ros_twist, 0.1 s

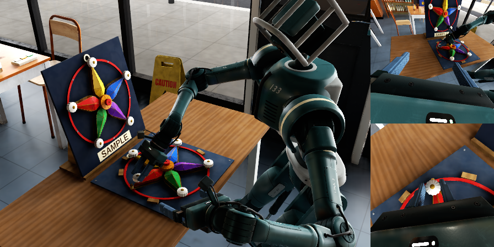R 584 27 61, 60 36 -71, 50 -86 -1, 37. L 437 421 290, 50 -79 -36, -87 -48 -13, 110. Base. Camera 475 1157 975, -5 -85 -53, -100 7 -1

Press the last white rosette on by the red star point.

right_twist: {linear: {x: 0.013, y: 0.007, z: -0.001}, angular: {x: 0.00, y: 0.00, z: 0.00}}
right_gripper: {position: 0.027}
left_twist: {linear: {x: 0.000, y: 0.000, z: 0.000}, angular: {x: 0.00, y: 0.00, z: 0.00}}
left_gripper: {position: 0.110}
cmd_vel: {linear: {x: 0.000, y: 0.000}, angular: {z: 0.00}}
